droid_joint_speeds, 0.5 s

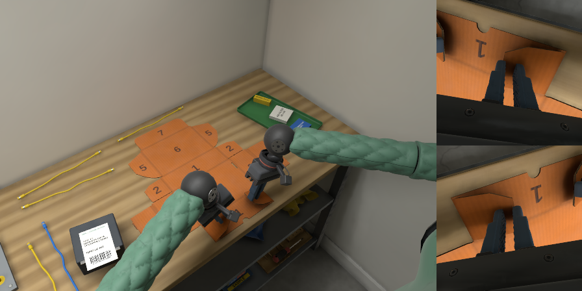R joints -5 56 -16 115 68 -75 35, 546 -396 37, 5 36 -93, 13 92 36, 12. L joints 43 9 -77 96 51 -76 70, 563 -274 36, -6 -36 -93, 14 92 -36, 12. Torso joints 863. Base. Camera 184 149 920, 48 -51 -72, -72 -69 1

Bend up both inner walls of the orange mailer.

[-0.06, 0.27, 0.19, 0.01, 0.11, -0.14, -0.03, 0.53, 0.16, 0.18, 0.05, 0.22, 0.12, -0.32, 0.05, 0.53, -0.001, 0.000, 0.000, 0.000]
